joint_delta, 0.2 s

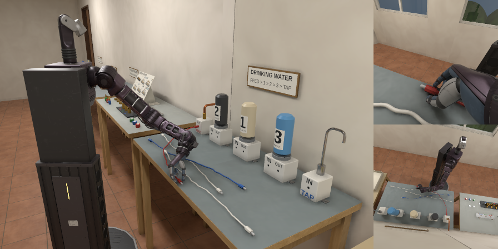R joints 18 38 138 70 -88 -73 128, -185 -530 14, -47 -25 -85, -47 88 0, 13, tips 13 21 104, 13 57 105, 6 36 62, -8 34 55, -18 33 50. Torso joints 773. Base. Camera -1267 -605 636, 95 3 -32, 3 -100 -1

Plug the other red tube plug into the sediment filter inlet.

R499500500497500500502496t500504500i500496500m500501500r500500500l499500499
